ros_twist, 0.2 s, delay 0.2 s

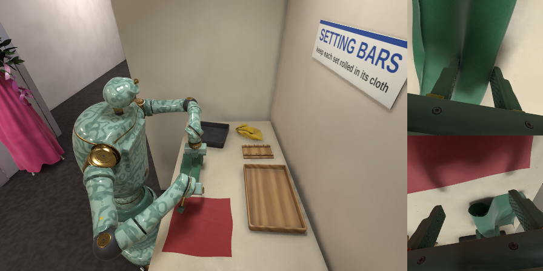R 452 -202 48, 1 57 -82, -100 4 2, 90. L 459 -5 39, -1 0 -100, 100 -3 -1, 44. Base. Camera 577 -816 786, -7 82 -57, 100 5 -5

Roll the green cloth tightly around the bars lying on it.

right_twist: {linear: {x: 0.000, y: 0.000, z: 0.000}, angular: {x: 0.00, y: 0.00, z: 0.00}}
right_gripper: {position: 0.090}
left_twist: {linear: {x: 0.081, y: -0.002, z: 0.079}, angular: {x: 0.00, y: 0.02, z: 0.00}}
left_gripper: {position: 0.039}
cmd_vel: {linear: {x: 0.000, y: 0.000}, angular: {z: 0.00}}
